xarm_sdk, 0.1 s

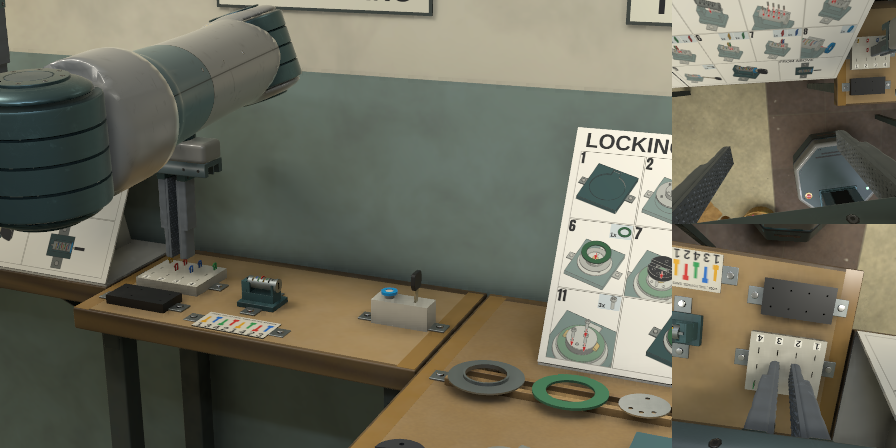R 737 12 54, -1 0 -100, 9 100 0, 13. L 613 273 306, 0 0 -100, 0 -100 0, 128. Camera -634 -754 590, 89 34 -31, 35 -94 -2
right.set_servo_cartesian([736.5, 12.3, 53.8, -179.8, -0.7, 175.0])
right.set_gripper_position(85)
left.set_servo_cartesian([613.0, 272.9, 305.8, 179.9, 0.1, 0.1])
left.set_gripper_position(850)

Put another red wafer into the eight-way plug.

right.set_servo_cartesian([741.5, 27.2, 38.5, -179.9, -0.2, 174.9])
left.set_servo_cartesian([613.1, 272.6, 305.8, 179.9, 0.1, 0.2])
